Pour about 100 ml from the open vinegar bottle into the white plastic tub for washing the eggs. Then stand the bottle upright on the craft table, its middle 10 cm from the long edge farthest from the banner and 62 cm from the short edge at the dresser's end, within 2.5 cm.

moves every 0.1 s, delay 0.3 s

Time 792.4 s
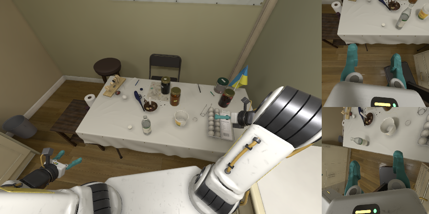C550 R576640352450568554586543526072e558550289 L399653307513562578593519469072e425551252

hold
R500502500 L500502500
R500508500e500509500 L500508500e500509500
R500516499e499517499 L500516499e502517501
R500523499e500523500 L500523499e500523500
R500527500e503524503 L500527500e493525497
R500525500e502523502 L500525500e495524498
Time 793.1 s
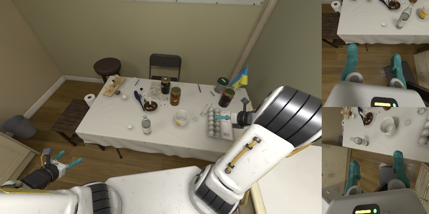C550 R576641352450568554586543526072e558550289 L399653307513562578593519469072e424551252

R500521499e500521500 L500521499e500521500
R500519499e499520499 L500519499e502520501
R500520499e500521500 L501520500e500521500
R500519500e499521499 L500519500e502520501
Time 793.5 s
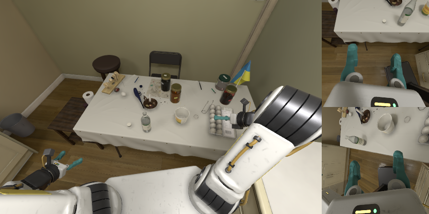C550 R576642352450568554586543526072e559551290 L399654307513562578593519469072e423552251

R500514500e497519496 L500514499e508517503
Re497511497 L500506499e507509503
hold
hold
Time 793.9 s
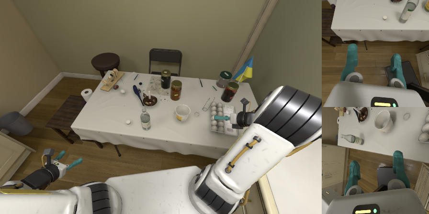C550 R576641352450568554586543526072e558550289 L399653307513562578593519469072e424551252

hold
hold
R496503501501499500500 L500500500
R491507502503498500500
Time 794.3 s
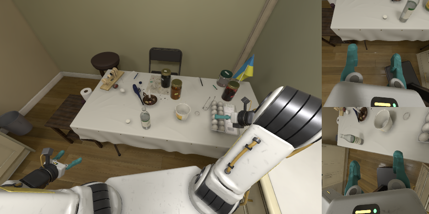C550 R576640352450568554586543526072e558550289 L399652307513562578593519469072e425551252

R484512505505497500500
R477516507506496501500
R469523509508495501500
R463528511510494501500
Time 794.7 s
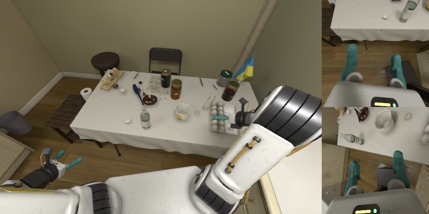C550 R572643353448565555586542530072e558551291 L399653308513562578593519469072e425551252

R459531512510494500500
R457532512510493500500
R456533511511493501500
R456534512511493501500
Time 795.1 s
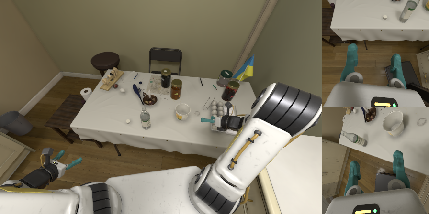C550 R557654358443557559582538542072e562556299 L399653308513562578593519469072e425551252

R456534512511494501500
R457533512511494501500
R456533512511493501500
R455533512511493500500
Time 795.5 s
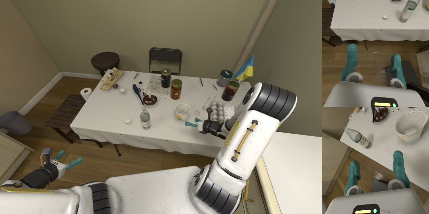C550 R539669363436547560577532556072e567568313 L399653307513562578593519469072e425551252

R456532512511494500500e485544532
R455532513511493501500e455542536
R455531513511493501500e433540533
R454530514512493500500e429541523
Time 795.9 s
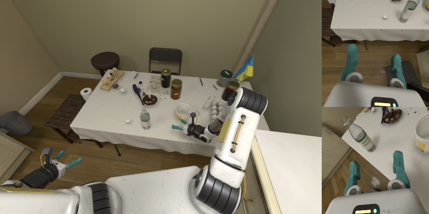C550 R520683369429537560570523568072e565587327 L399653307513562578593519469072e425551252

R455528515512493500500e440544513
R459525514512493501500e450540504
R465520512511494501500e462536500
R471515511509495500500e474528497
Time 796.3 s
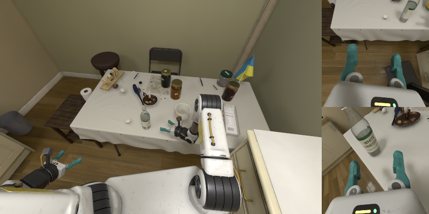C551 R501696375423527557562512578072e540604337 L400653307513562578593519469072e425551252

R479509508507496500500e484519497
R487506505505497500500e491515498
Re496507499
R499499501
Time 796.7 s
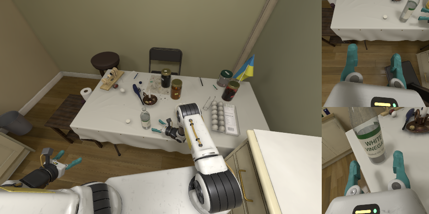C550 R488703380418519554555502584072e528616336 L399653307513562578593519469072e425551252

hold
hold
hold
hold
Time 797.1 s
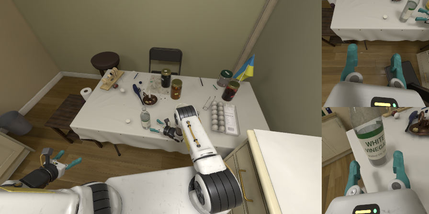C550 R487704381417518553554500584072e527618336 L399652307513562578593519469072e425551252

hold
R502499499
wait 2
R501499500
hold
R499499501
R495499502e491502498
R488500506e487505497
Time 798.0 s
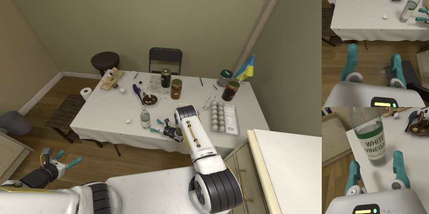C550 R487704381417518553554500584072e527618336 L399652307513562578593519469072e425551252

R481502510e482509495
R478503513e479511493
R476503514e482511493
R479504512
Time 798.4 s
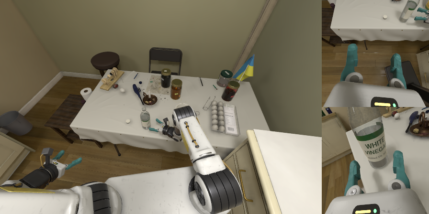C550 R483704383417517553554500584072e522619335 L399653307513562578593519469072e425551252

R484503509
R489502507
R491501505
R494500503
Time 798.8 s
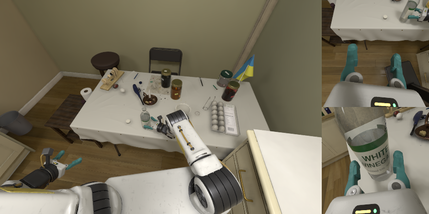C550 R474706389417517553554500584072e517624332 L399653307513562578593519469072e425551252

hold
hold
R501499500500500501489
hold
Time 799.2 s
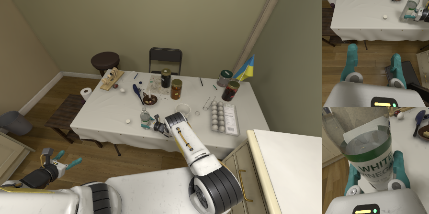C550 R470707391417518553554500584072e516626332 L399653307513562578593519469072e425551252

R501499500500500500500
hold
hold
hold
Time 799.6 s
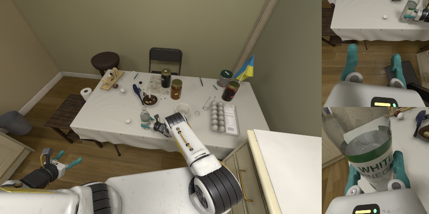C550 R470707391417517553554500584072e516626332 L399653307513562578593519469072e425551252

hold
R501496499
R501491499
R500485499
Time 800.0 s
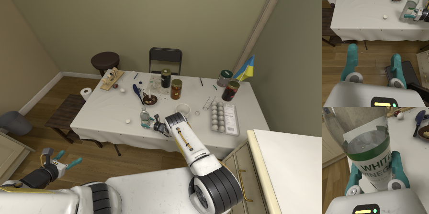C550 R470707391417517553554500584063e516626332 L399653307513562578593519469072e425551252

R500482499
R501484499
R501488500
R501493500
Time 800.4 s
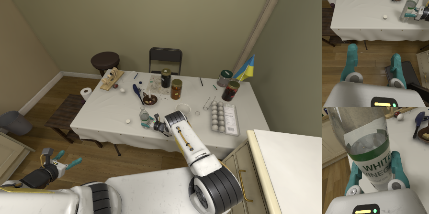C551 R470703390417518553554500584062e515621332 L399653307513562578593519469072e425551251

hold
R501498499
hold
hold
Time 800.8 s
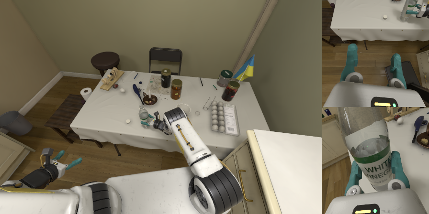C551 R470699391417518553554500584062e515618332 L399653307513562578593519469072e425551251

hold
R504501498
R506504496500500500510
R506507496500500500500
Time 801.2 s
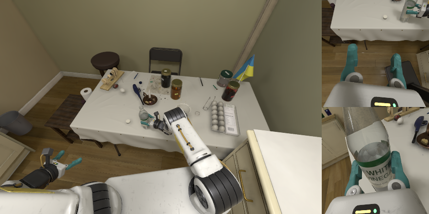C551 R470699391417518553554500584062e515618332 L399653307513562578593519469072e425551251

R504508497
R502511499
R500512501
R499511500
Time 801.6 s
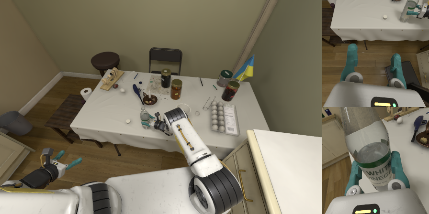C550 R472701390417517553554500584063e516620333 L399653307513562578593519469072e425551252

R499508500
R500504499
hold
hold
